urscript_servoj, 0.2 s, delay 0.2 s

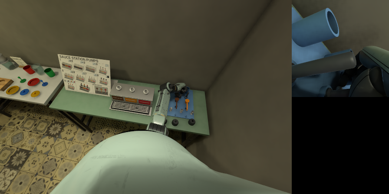R joints 23 26 64 -46 -56 21, 634 -396 15, -25 -50 -83, 78 -61 13, 0, tips 22 43 129, 24 69 131, 8 52 81, -13 49 72. Torso joints 637. Base. Head -8 56. Camera 100 -10 845, 55 -8 -83, -14 -99 0
servoj([0.4076, 0.4476, 1.1095, -0.8061, -0.9782, 0.3599])
rq_move(255)
set_thumb([0.022, 0.043, 0.129])
set_index([0.024, 0.069, 0.131])
set_middle([0.008, 0.052, 0.081])
set_ring([-0.013, 0.049, 0.072])
set_torso([0.637])
set_base([0.000, 0.000, 0.0000])
set_head([-0.1411, 0.9767])

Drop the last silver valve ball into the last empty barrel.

servoj([0.4063, 0.4371, 1.2670, -0.7472, -1.0831, 0.2306])
set_thumb([0.022, 0.044, 0.128])
set_index([0.025, 0.067, 0.130])
set_middle([0.008, 0.053, 0.079])
set_ring([-0.013, 0.051, 0.070])
set_base([0.000, 0.000, 0.0004])
